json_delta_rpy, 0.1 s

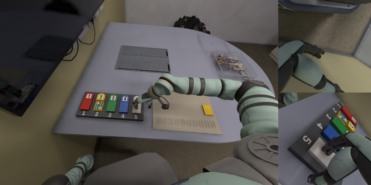R 403 -149 799, -4 -8 -100, 35 93 -9, 55, tips 13 6 104, 18 73 106, 4 74 105. L 109 304 469, -79 60 -5, 8 19 98, 81, tips 13 10 103, 18 -89 104, 3 -90 105. Base. Head -17 46. Camera 150 -24 1326, 54 -21 -81, -29 -96 5

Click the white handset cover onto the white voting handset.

{"right": {"position": {"x": -2.6, "y": -9.1, "z": 7.5}, "rotation": {"roll": 0.2, "pitch": 0.0, "yaw": 0.0}, "grip": 0.69}, "left": {"position": {"x": 0.3, "y": -0.2, "z": -0.4}}}
